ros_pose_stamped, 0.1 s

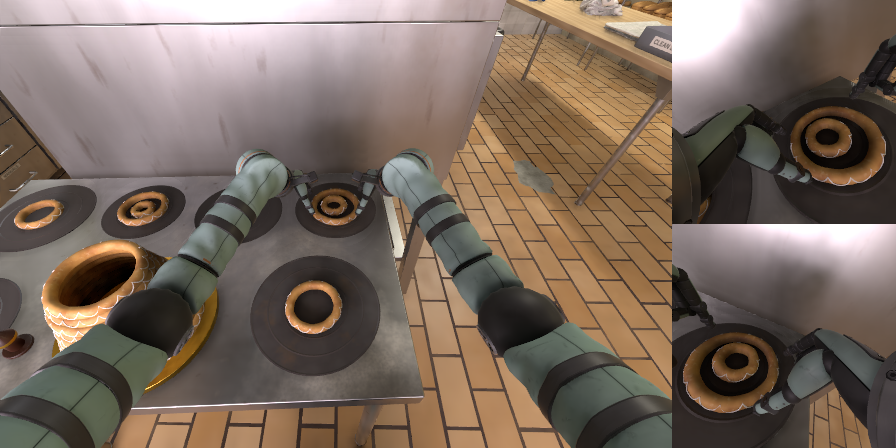R 744 -58 41, 6 41 -91, 99 -12 1, 51, tips 13 -5 105, 13 81 106, 6 36 62. L 743 63 39, 5 -40 -91, -99 -12 0, 40, tips 13 -3 106, 13 -74 108, 5 -37 57. Base. Head 0 33. Camera 206 0 516, 69 0 -72, 0 -100 0
right_pose: {position: {x: 0.7444, y: -0.0580, z: 0.0406}, orientation: {x: -0.732, y: -0.648, z: -0.160, w: 0.137}}
right_gripper: {position: 0.0507}
right_thumb: {thumb_x: 0.0126, thumb_y: -0.0046, thumb_z: 0.1046}
right_index: {index_x: 0.0129, index_y: 0.0808, index_z: 0.1063}
right_middle: {middle_x: 0.0055, middle_y: 0.0364, middle_z: 0.0620}
left_pose: {position: {x: 0.7430, y: 0.0632, z: 0.0389}, orientation: {x: 0.733, y: -0.648, z: 0.156, w: 0.137}}
left_gripper: {position: 0.0404}
left_thumb: {thumb_x: 0.0129, thumb_y: -0.0026, thumb_z: 0.1064}
left_index: {index_x: 0.0128, index_y: -0.0743, index_z: 0.1076}
left_middle: {middle_x: 0.0052, middle_y: -0.0367, middle_z: 0.0566}
base: {forward: 0.0000, left: 0.0000, turn_left: 0.000}
head: {pan: 0.000, tilt: 0.573}

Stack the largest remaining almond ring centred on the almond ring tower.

right_pose: {position: {x: 0.7439, y: -0.0585, z: 0.0380}, orientation: {x: -0.732, y: -0.648, z: -0.160, w: 0.136}}
right_gripper: {position: 0.0511}
right_thumb: {thumb_x: 0.0125, thumb_y: -0.0047, thumb_z: 0.1046}
right_index: {index_x: 0.0128, index_y: 0.0839, index_z: 0.1050}
right_middle: {middle_x: 0.0055, middle_y: 0.0364, middle_z: 0.0621}
left_pose: {position: {x: 0.7425, y: 0.0628, z: 0.0371}, orientation: {x: 0.733, y: -0.648, z: 0.156, w: 0.136}}
left_gripper: {position: 0.0401}
left_thumb: {thumb_x: 0.0129, thumb_y: -0.0023, thumb_z: 0.1062}
left_index: {index_x: 0.0127, index_y: -0.0753, index_z: 0.1074}
left_middle: {middle_x: 0.0052, middle_y: -0.0367, middle_z: 0.0541}
base: {forward: 0.0000, left: 0.0001, turn_left: 0.000}
